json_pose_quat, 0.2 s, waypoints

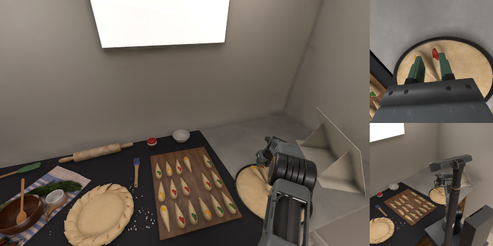R 630 -320 68, 34 -4 -94, -12 -99 -1, 34. Base. Camera 29 158 739, 84 -8 -54, -9 -100 0
{"arm": {"position": [0.630, -0.320, 0.068], "rotation": [0.007, 0.983, -0.060, 0.173], "gripper": 0.034}, "base": [0.000, 0.000, 0.000]}

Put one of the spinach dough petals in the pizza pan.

{"arm": {"position": [0.602, -0.271, 0.076], "rotation": [0.004, 0.992, -0.047, 0.121], "gripper": 0.044}}
